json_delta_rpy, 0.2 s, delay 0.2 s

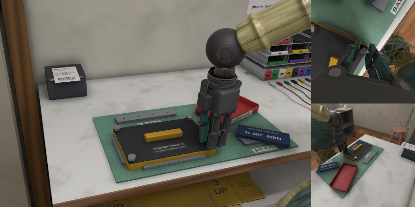R 572 -98 51, 0 0 -100, -99 -17 0, 24. Camera -31 285 513, 82 -31 -47, -33 -94 5

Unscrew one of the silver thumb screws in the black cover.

{"arm": {"position": {"x": 0.4, "y": 0.0, "z": -0.2}, "rotation": {"roll": 0.0, "pitch": 0.1, "yaw": 13.5}, "grip": 0.07}}
